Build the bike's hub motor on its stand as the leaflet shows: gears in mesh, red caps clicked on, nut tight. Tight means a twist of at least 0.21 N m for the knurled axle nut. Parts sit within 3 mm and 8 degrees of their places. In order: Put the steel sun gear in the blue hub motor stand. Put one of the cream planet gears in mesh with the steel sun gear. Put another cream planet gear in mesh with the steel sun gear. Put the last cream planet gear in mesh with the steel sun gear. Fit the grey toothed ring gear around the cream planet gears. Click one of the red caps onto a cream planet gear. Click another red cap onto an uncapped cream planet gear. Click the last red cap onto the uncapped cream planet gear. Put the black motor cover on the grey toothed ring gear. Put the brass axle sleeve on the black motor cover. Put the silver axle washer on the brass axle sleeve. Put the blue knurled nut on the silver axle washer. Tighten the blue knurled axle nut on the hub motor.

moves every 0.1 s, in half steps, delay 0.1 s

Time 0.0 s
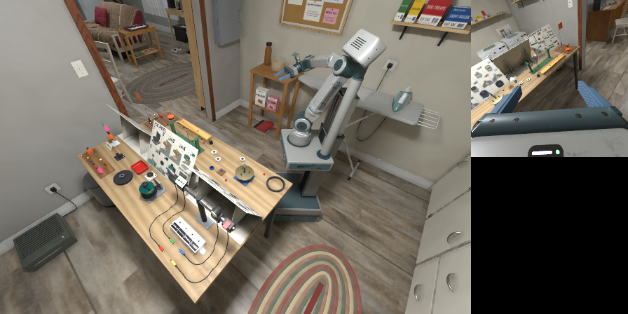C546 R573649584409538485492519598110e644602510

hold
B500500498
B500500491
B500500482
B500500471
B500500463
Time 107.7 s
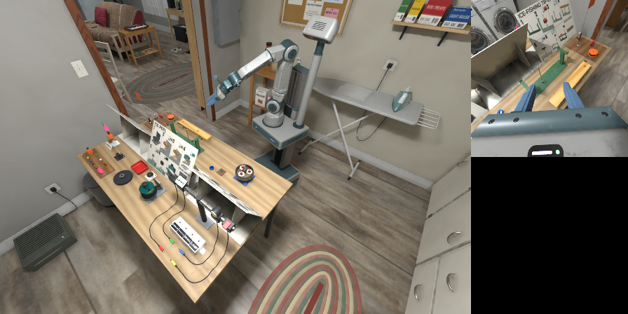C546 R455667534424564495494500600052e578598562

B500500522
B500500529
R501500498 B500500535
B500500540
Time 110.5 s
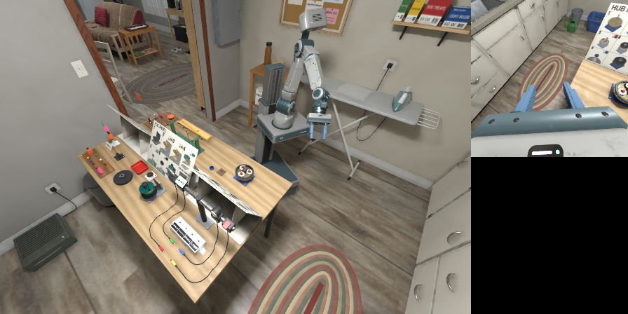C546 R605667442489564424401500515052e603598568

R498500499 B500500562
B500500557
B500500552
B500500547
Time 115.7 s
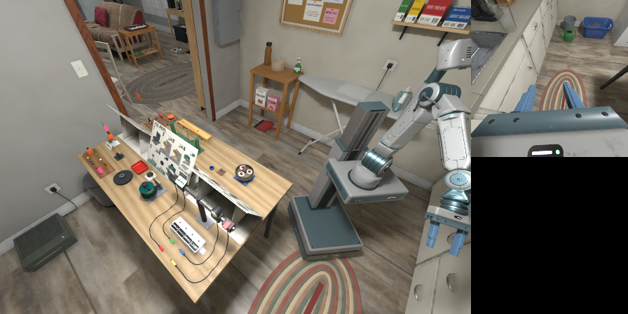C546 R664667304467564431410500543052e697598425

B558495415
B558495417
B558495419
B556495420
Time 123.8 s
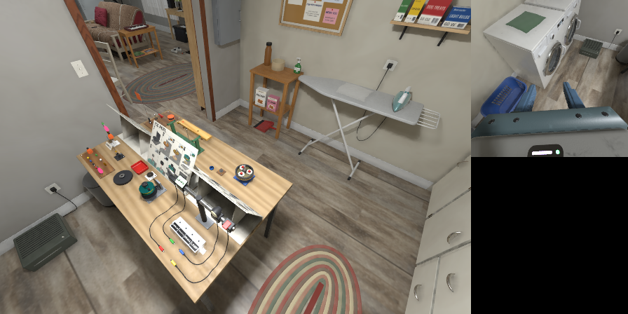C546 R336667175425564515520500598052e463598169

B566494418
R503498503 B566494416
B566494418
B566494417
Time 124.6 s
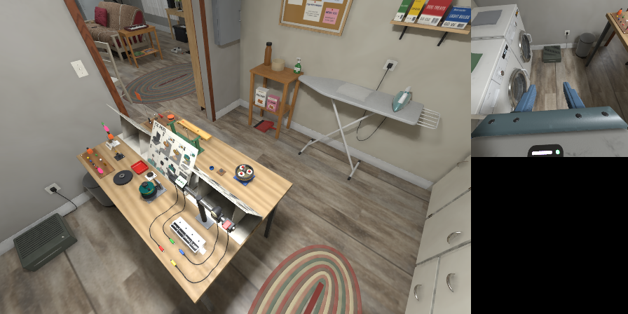C546 R293667240442564550565500576052e401598174

B558495426
B554495431
B551496436
B548496441
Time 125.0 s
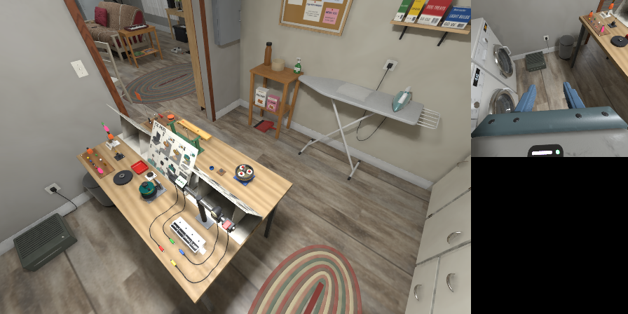C546 R286667275455564562581500559052e375598186

B545497446
R500500500 B540497452
B535498459
B530498465
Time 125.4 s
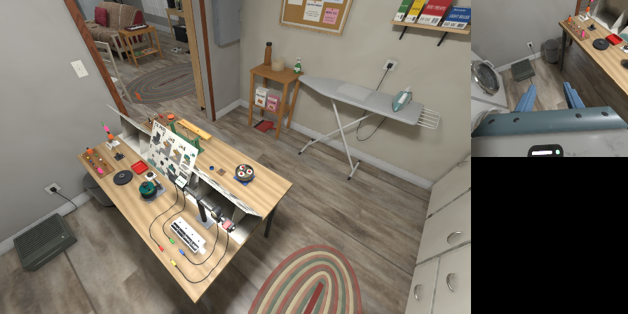C546 R285667303466564569590500544052e358598200

B525498472
B520499479
R501498497 B515499486
R499498496 B510499491
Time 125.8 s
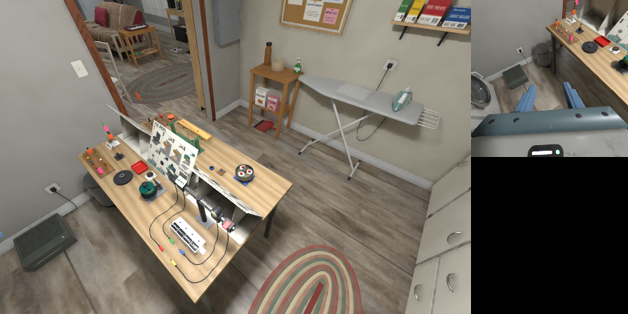C546 R287667318473564572594500535052e349598209

hold
B503499494
R502500499 B507499482
B514499467
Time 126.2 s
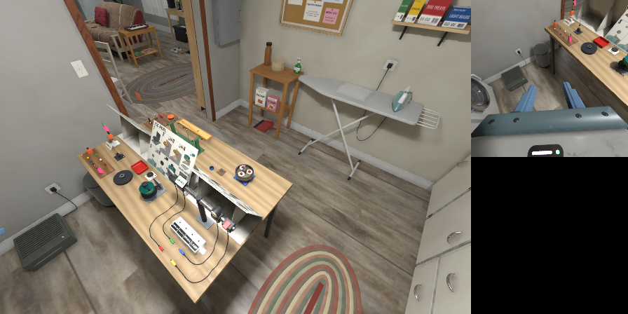C546 R287666321475564572594500533052e347598211

R499502506 B521498457
B526498449
B530498444
R501502501 B532498439
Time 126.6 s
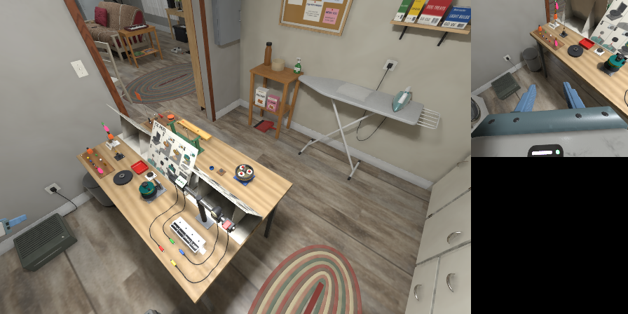C546 R298667338485564575598500519052e342598219

B534498433
R502500501 B535498430
B534498431
B532498434
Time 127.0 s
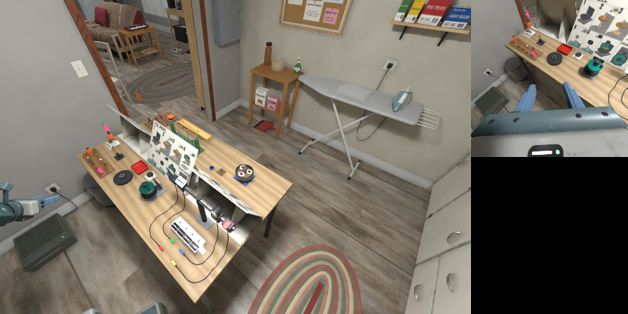C546 R317667360501564577600500498052e335598235

B529498441
B525499450
B520499462
R499498497 B514499473
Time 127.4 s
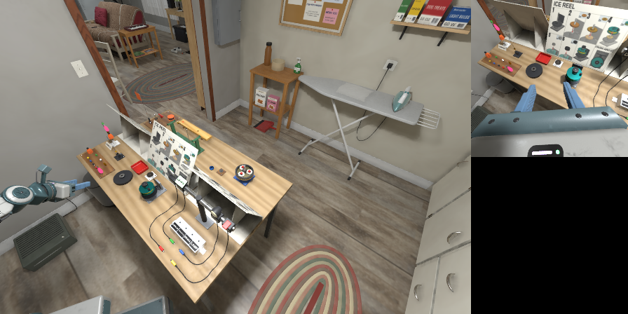C546 R339667377516564575598500479052e332598251

B507500485
R496498499
hold
R501500498
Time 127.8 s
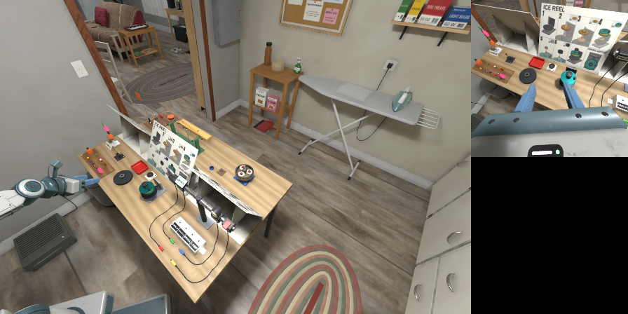C546 R344667381519564574597500474052e332598255

hold
hold
hold
hold
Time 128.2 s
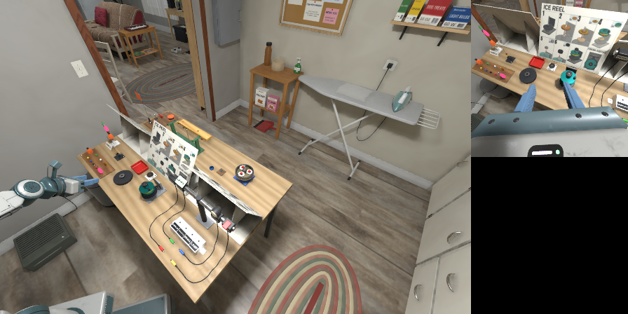C546 R344667381520564574597500474052e331598255

hold
hold
hold
R495514513
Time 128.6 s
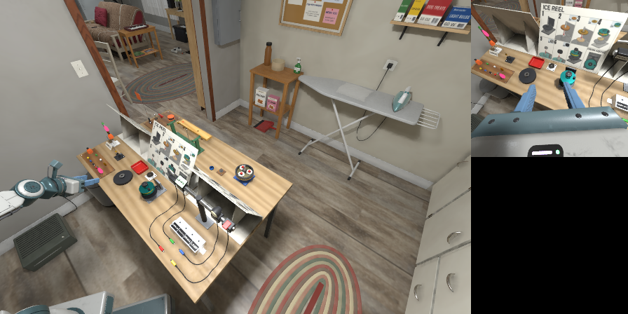C546 R345667381520564574597500474052e332598255

R490530528500498500500e532498541
R489540538e561498557
R485540542502498501500
R483540543504496501500
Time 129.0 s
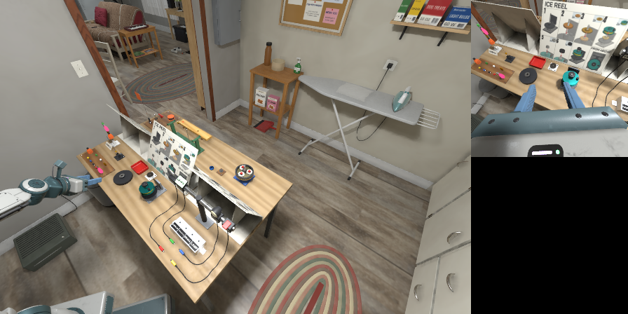C546 R343671384519565574597500475052e338597263

R479552554
R475564565503496499500
R472574575503496499500
R470574574504494499500
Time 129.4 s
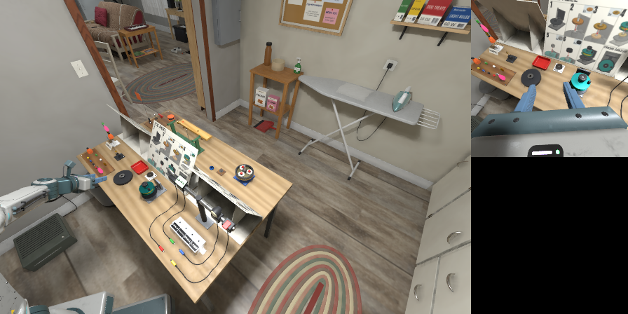C546 R338684397517564575597500477052e357602283

R473572571
R475572572504496499500
R473574571503494499500
R473574571502494501500
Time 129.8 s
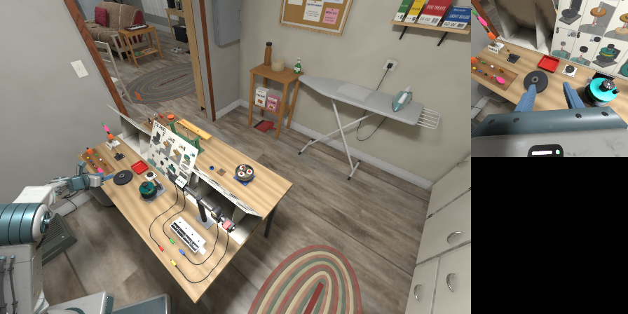C546 R332700413515562577598500481052e365615307

R475572572502496501500
R474572574503496499500e500580578
R475572572504496499500
R478570569504496501500
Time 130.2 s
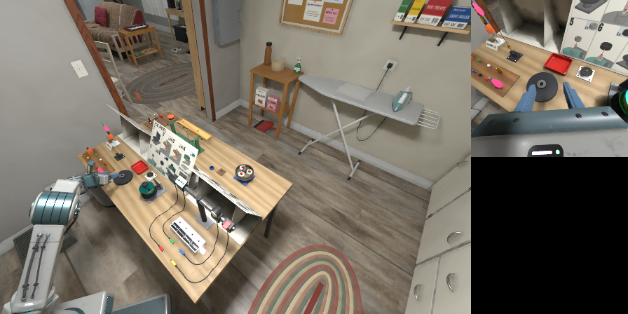C546 R326716428513561578599500484052e365632326

R480556557502496501500
R485538542503496499500
R495518521
hold
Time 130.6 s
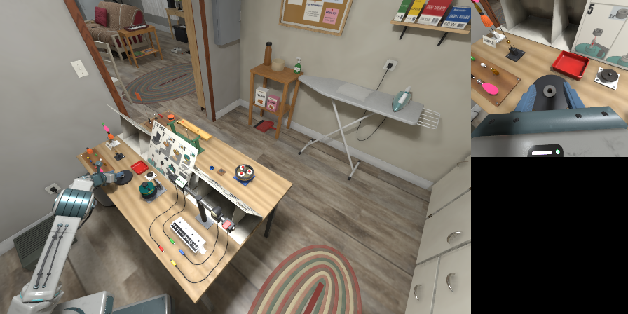C546 R321729440510560579599500487052e362646337

R502498501
hold
hold
R501510504
R502524507
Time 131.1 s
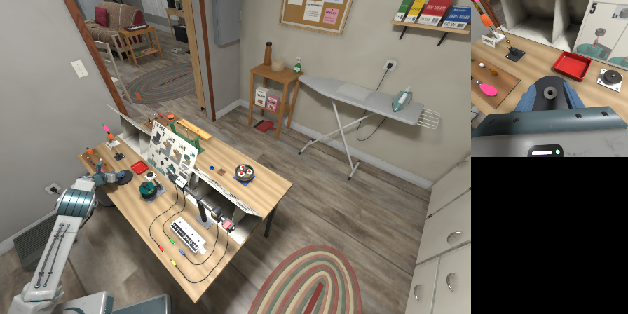C546 R321730441510559580599500487052e362647337

R501534509
R501534509
R501528509
R502524507
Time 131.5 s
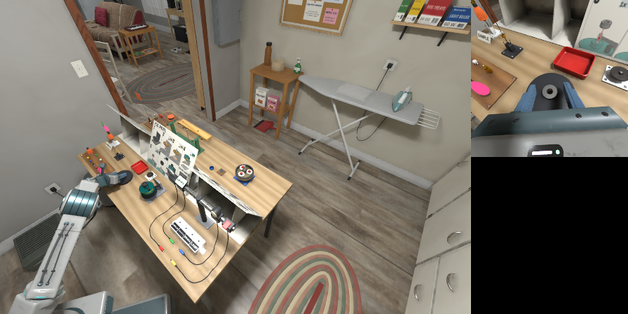C546 R321737443510559580599500487052e361652340

R501514504
hold
R500500500
R500500500497500501460
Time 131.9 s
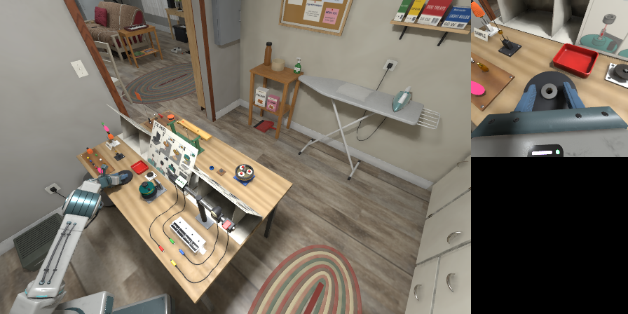C546 R321739444510559580599500487052e361654341

R500500500497500501460
R500500500500500500460
hold
hold
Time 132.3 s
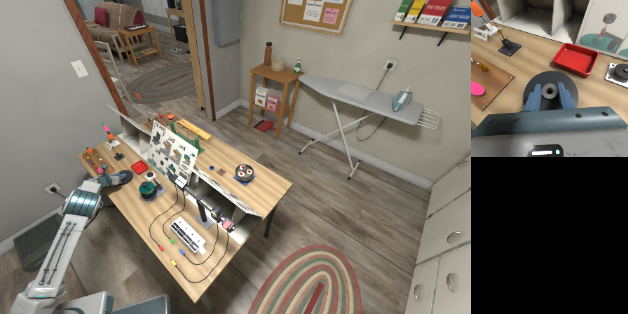C546 R322739444510560579599500487031e361654341

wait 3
R501478498
R501456496
R505430487
R510418472500502500500
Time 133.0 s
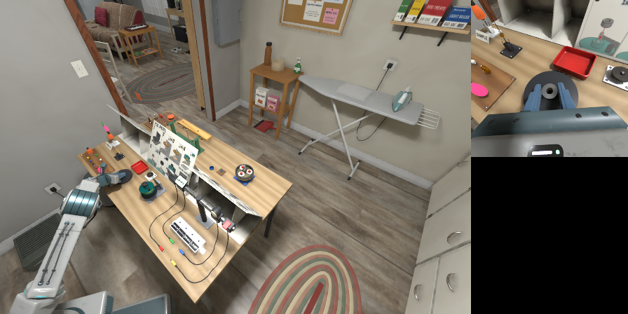C546 R322737444510560579599500487031e361651340

R519414452
R524418436500504500500e523424440
R527422429500506500500
R530424428501506498500
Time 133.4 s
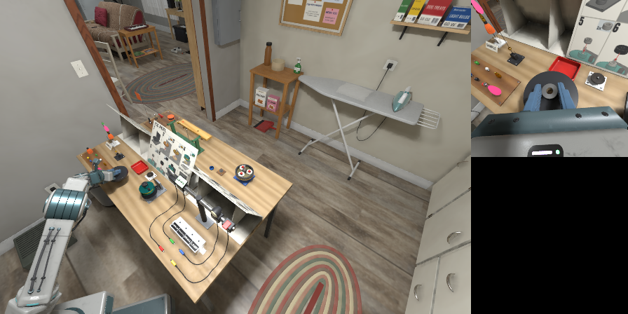C546 R325718435511560579599500486031e364636329

R530422428501504498500
R530422428500504500500
R530422426500506500500
R528424425501506498500
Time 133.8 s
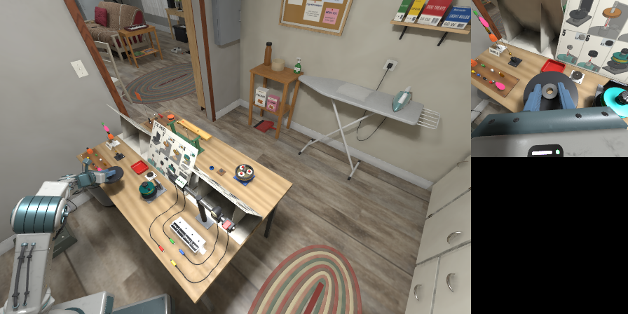C546 R331701419514560579598500482031e366619312

R528424427501504498500
R530424428500504500500
R530422428500506500500
R527424429500506500500
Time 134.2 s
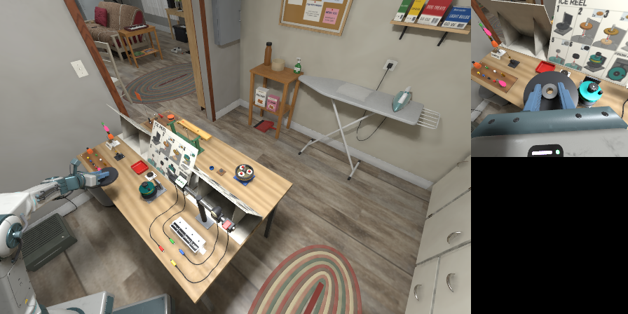C546 R337687405517559579598500479031e359605289

R524432436500504500500
R524440443498504499500
R522448450501504498500
R516454461
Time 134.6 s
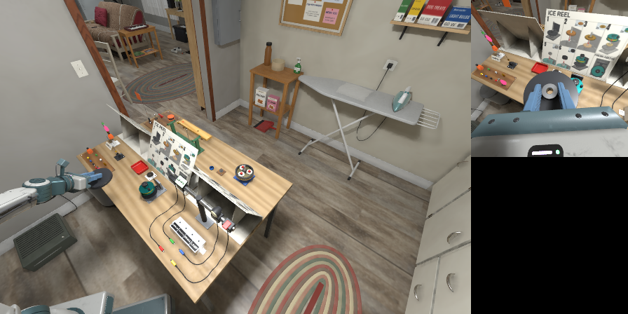C546 R342672391519559578597500476031e341598265

R509468474500502500500
R507484487
hold
hold
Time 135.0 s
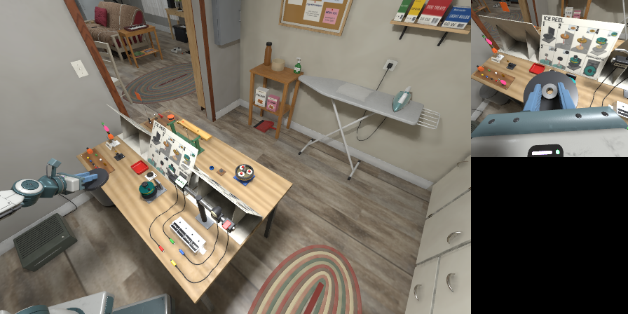C546 R345664383521559578597500474031e333598255

R500500500
hold
B500500496
B500500492
B500500486
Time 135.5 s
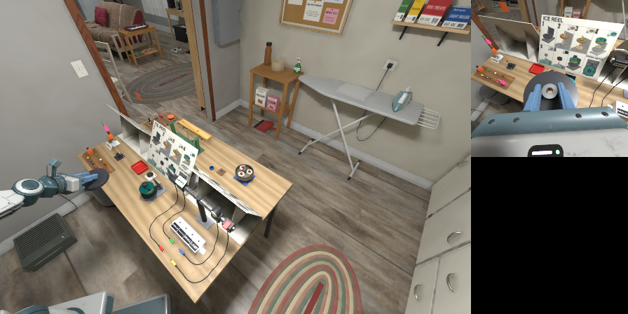C546 R346664383522559578596500473031e333598255

B500500481
B500500476
R502500501 B500500473
B500500469
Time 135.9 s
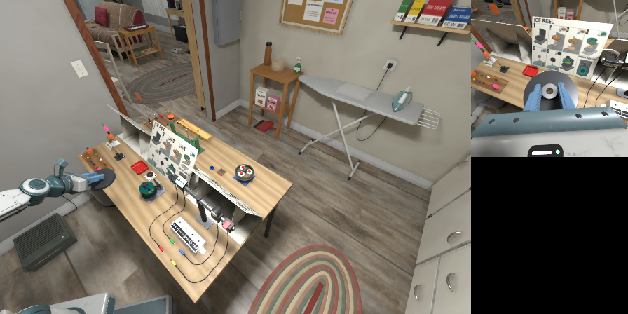C546 R354664383526559576595500468031e334598256

B500500464
B500500459
B500500456
B500500452
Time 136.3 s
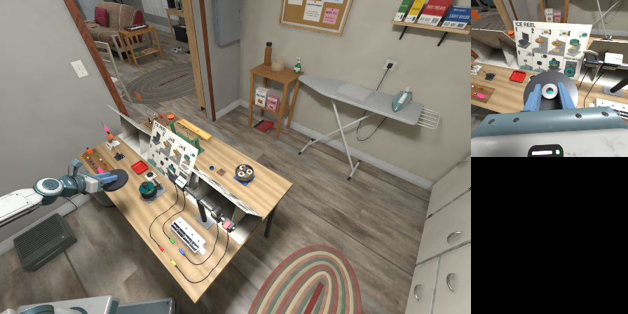C546 R370664381534559573590500457031e335598257

R502498498 B500500448
B500500444
B500500441
B500500438
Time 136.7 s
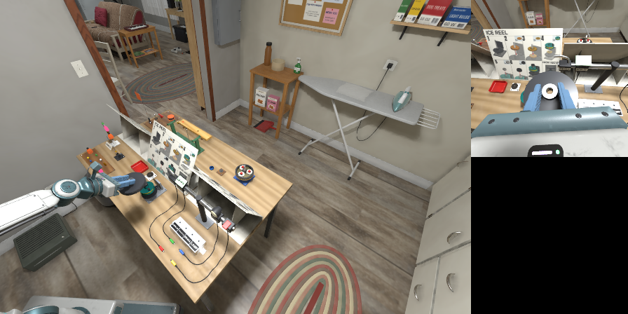C546 R392664376546559567583500444031e338598259

B500500434
B500500431
B500500428
B500500425
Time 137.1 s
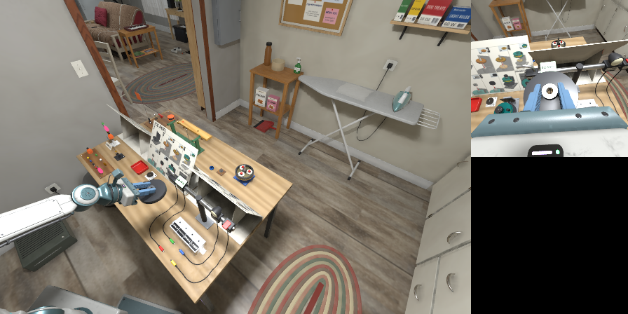C546 R418664364558559556570500428031e341598260

B500500422
B500500420
B500500419
B500500417
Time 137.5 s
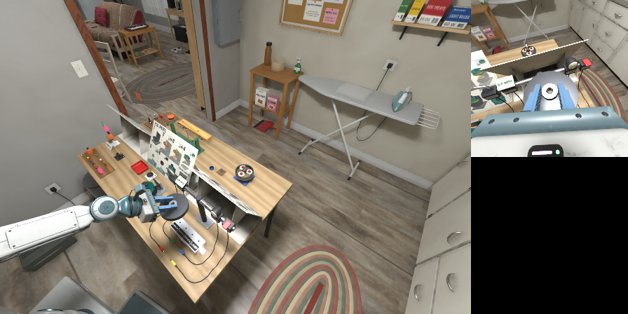C546 R444664344569559542552500414031e346598261

B500500415
B500500413
B500500412
B500500411
